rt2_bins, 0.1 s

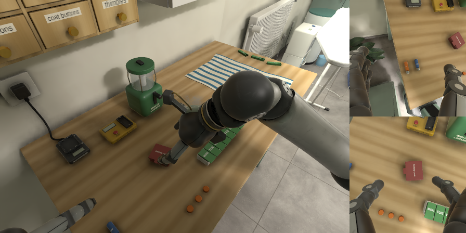R 551 17 139, 56 14 -82, 36 -93 8, 86, tips 0 -53 145, 23 102 129, 0 51 147, -23 102 129. L 557 307 176, 46 -31 -83, -30 -94 19, 126, tips 0 76 145, 23 -74 147, 0 -74 147, -23 -74 147. Camera 348 226 511, 48 -53 -70, -74 -67 0

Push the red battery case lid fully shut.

0 128 128 130 128 128 128 42 128 125 128 128 128 128 128 131 128 128 128 128 128 128 128 128 128 128 0 128 128 128 128 128 128 128 128 128 128 128 128
